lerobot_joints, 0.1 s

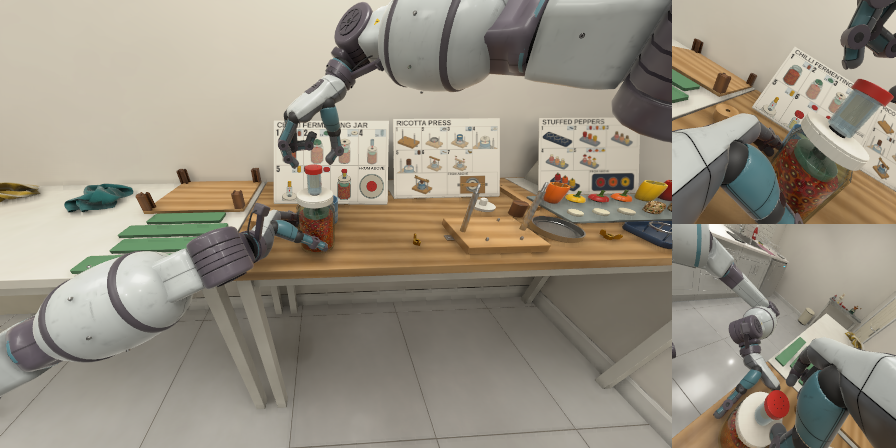R joints 151 6 -102 62 -29 81 108, 744 199 230, 0 1 -100, -56 83 0, 39, tips 22 18 143, 22 99 146, 9 54 93. L joints 63 60 -30 136 18 -64 127, 727 212 47, 61 -64 -47, -72 -69 0, 119, tips 21 13 152, 30 -129 154, 6 -129 155. Torso joints 270. Camera 268 22 380, 82 21 -53, 25 -97 0
{"right_j1.pos": 151.0, "right_j2.pos": 5.7, "right_j3.pos": -102.0, "right_j4.pos": 61.5, "right_j5.pos": -29.3, "right_j6.pos": 80.6, "right_j7.pos": 108.3, "right_grip.pos": 33, "right_thumb_x.pos": 21.7, "right_thumb_y.pos": 17.6, "right_thumb_z.pos": 143.1, "right_index_x.pos": 22.2, "right_index_y.pos": 99.3, "right_index_z.pos": 145.8, "right_middle_x.pos": 8.6, "right_middle_y.pos": 54.4, "right_middle_z.pos": 92.8, "left_j1.pos": 63.2, "left_j2.pos": 59.9, "left_j3.pos": -30.0, "left_j4.pos": 135.7, "left_j5.pos": 17.6, "left_j6.pos": -64.4, "left_j7.pos": 127.1, "left_grip.pos": 100, "left_thumb_x.pos": 21.4, "left_thumb_y.pos": 12.9, "left_thumb_z.pos": 152.1, "left_index_x.pos": 30.0, "left_index_y.pos": -128.7, "left_index_z.pos": 153.7, "left_middle_x.pos": 5.7, "left_middle_y.pos": -128.8, "left_middle_z.pos": 154.8, "t1.pos": 270.2}

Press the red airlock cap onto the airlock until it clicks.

{"right_j1.pos": 152.5, "right_j2.pos": 5.1, "right_j3.pos": -102.0, "right_j4.pos": 59.2, "right_j5.pos": -28.1, "right_j6.pos": 82.4, "right_j7.pos": 112.2, "right_grip.pos": 33, "right_thumb_x.pos": 21.6, "right_thumb_y.pos": 17.7, "right_thumb_z.pos": 143.3, "right_index_x.pos": 21.7, "right_index_y.pos": 99.4, "right_index_z.pos": 146.2, "right_middle_x.pos": 8.6, "right_middle_y.pos": 53.9, "right_middle_z.pos": 92.6, "left_j1.pos": 60.4, "left_j2.pos": 63.3, "left_j3.pos": -27.8, "left_j4.pos": 137.2, "left_j5.pos": 18.4, "left_j6.pos": -62.7, "left_j7.pos": 128.6, "left_grip.pos": 100, "left_thumb_x.pos": 21.4, "left_thumb_y.pos": 13.1, "left_thumb_z.pos": 152.3, "left_index_x.pos": 29.9, "left_index_y.pos": -129.2, "left_index_z.pos": 154.3, "left_middle_x.pos": 5.7, "left_middle_y.pos": -129.1, "left_middle_z.pos": 154.7, "t1.pos": 270.2}
